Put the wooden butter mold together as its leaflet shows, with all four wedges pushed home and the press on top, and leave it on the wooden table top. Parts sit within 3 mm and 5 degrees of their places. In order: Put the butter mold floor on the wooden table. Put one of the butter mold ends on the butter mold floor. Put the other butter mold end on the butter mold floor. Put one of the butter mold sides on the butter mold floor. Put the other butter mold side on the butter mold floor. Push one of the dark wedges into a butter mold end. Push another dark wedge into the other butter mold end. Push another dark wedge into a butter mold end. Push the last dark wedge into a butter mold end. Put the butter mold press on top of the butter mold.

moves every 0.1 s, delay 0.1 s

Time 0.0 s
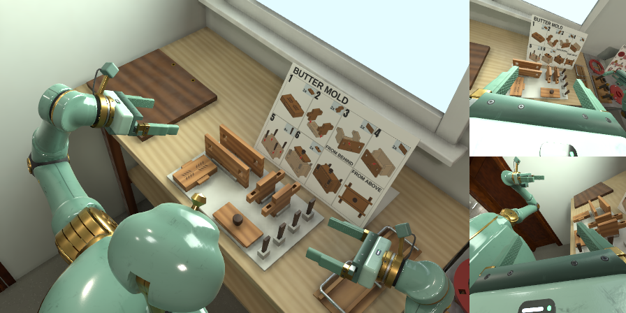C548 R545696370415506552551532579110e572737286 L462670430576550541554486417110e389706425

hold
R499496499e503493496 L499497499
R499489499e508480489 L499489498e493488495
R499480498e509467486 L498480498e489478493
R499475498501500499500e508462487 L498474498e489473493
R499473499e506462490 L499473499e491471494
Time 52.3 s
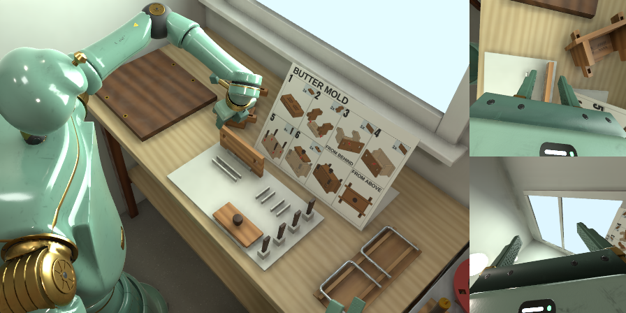C548 R547668323542439567551577538110e454722283 L496733485474592530576500565044e453662508

L500509492499496500500
L499506497499498500500
hold
hold
hold
hold
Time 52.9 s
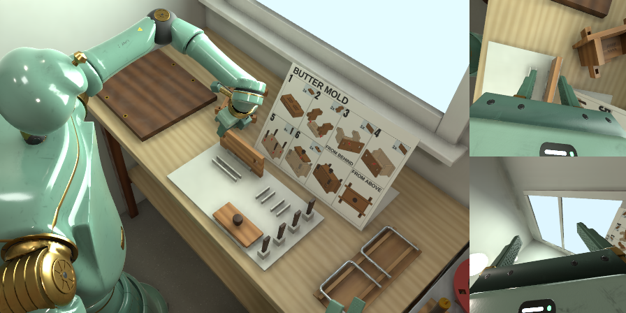C548 R547668323542439567551577538110e454722282 L496735483473592528573501569044e454664507

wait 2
L504504503
L507510506500500499500
L508518508
L508524507
L505524504
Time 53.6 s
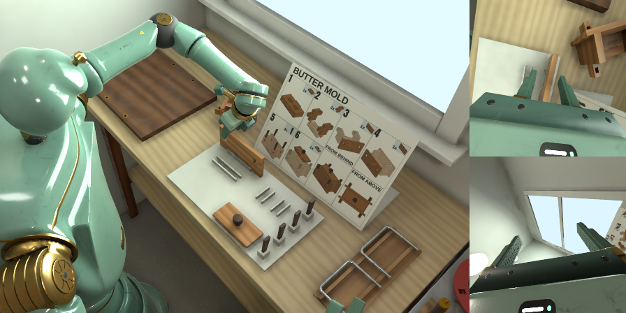C548 R547668323542439567551577538110e454722282 L500742486473592528573500569044e456668506

L502520502500501499482
L500515500
L499511500
hold
hold
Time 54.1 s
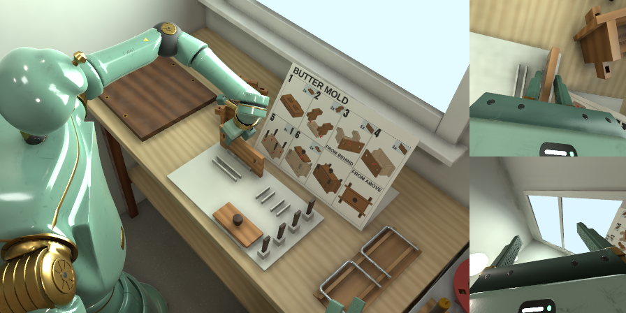C548 R547668323542439567551577538110e454722282 L500750486474592528573500568026e456673505

hold
L500500500500500500474
hold
hold
L499500500
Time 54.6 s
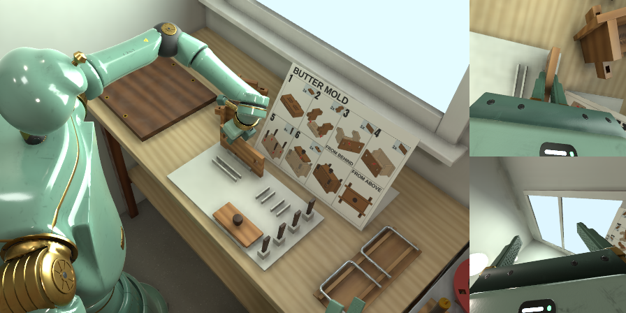C548 R547668323542439567551577538110e454722282 L500750486474592528573500568012e456673505

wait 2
L499491500
L499481500
L500468501
L500461502500501500500
L502461508500504500500
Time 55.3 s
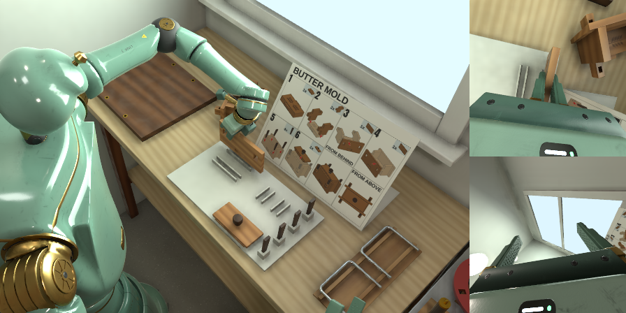C548 R547668323542439567551577538110e454722283 L500740487474592528574500568012e455666506

L503466515501507500500
L505475525501512500500
L508483534500517500500
L513489545500523500500
L519492553500528500500
